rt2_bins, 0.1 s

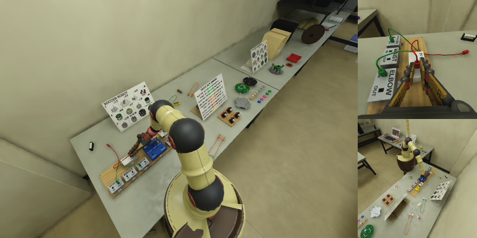R 584 96 83, 8 84 -53, 100 -9 2, 15. Base. Camera 31 138 1082, 44 -42 -80, -69 -72 0

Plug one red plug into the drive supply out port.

0 128 128 129 128 128 128 196 128 128 128
